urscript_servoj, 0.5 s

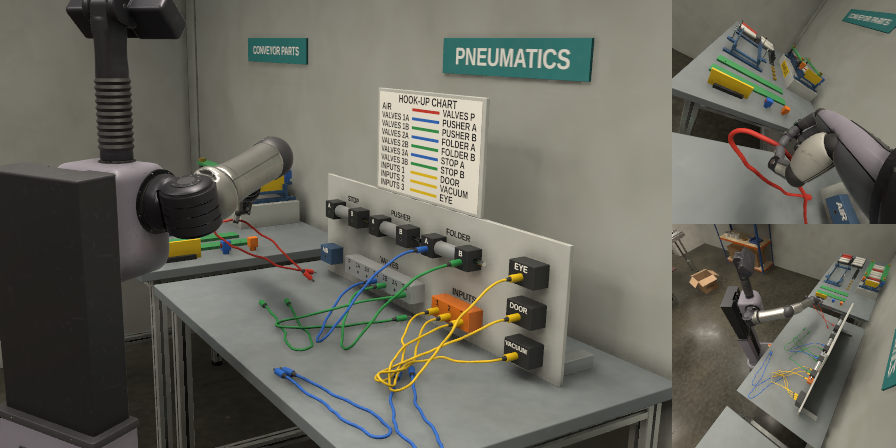R joints 104 2 59 61 106 24 -148, 623 167 1020, 2 27 -96, 85 50 17, 0, tips 15 31 90, 16 44 92, 6 38 52, -9 36 47. Torso joints 825. Base. Camera -983 -1077 1488, 84 49 -23, 51 -86 1
servoj([1.8114, 0.0302, 1.0340, 1.0687, 1.8501, 0.4215, -2.5750])
rq_move(255)
set_thumb([0.015, 0.031, 0.090])
set_index([0.016, 0.044, 0.092])
set_middle([0.006, 0.038, 0.052])
set_ring([-0.009, 0.036, 0.047])
set_torso([0.825])
set_base([0.000, 0.000, 0.0000])

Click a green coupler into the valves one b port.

servoj([1.7361, -0.0998, 0.9261, 1.0710, 1.7531, 0.3506, -2.4215])
rq_move(253)
set_thumb([0.019, 0.054, 0.073])
set_index([0.022, 0.021, 0.072])
set_middle([0.006, 0.037, 0.053])
set_base([0.000, 0.000, 0.0001])
